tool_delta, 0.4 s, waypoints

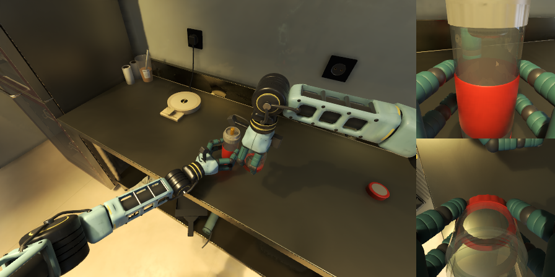R 128 430 326, 0 100 0, 57 0 82, 34, tips 20 -24 129, 19 26 130, -19 31 131, -19 -30 131. L 75 516 441, 78 0 63, 63 0 -78, 50, tips 19 34 131, 19 -32 131, -19 -32 131, -19 34 131. Base. Camera 588, 0 72 69, 100 0 0

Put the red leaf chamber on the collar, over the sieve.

R590559440500501403486t498524491i500461480m500455479r500544479 L498500500501500500486t500471493i502543480m502544479r502455479 B500500500
